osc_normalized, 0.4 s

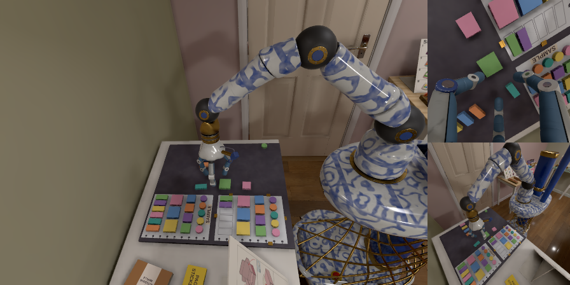R 592 27 53, 0 20 -98, 86 49 10, 58, tips 0 -37 146, 32 19 146, -32 19 147. Base. Camera 473 565 715, 14 -72 -68, -99 -9 -11

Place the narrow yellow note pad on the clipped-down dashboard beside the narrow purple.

[0.197, -0.529, -0.014, -0.004, -0.004, -0.006, 0.18, 0.000, 0.000, 0.000, 0.000, 0.000, 0.000, 0.000, 0.000, 0.000, 0.000, 0.000, 0.000]
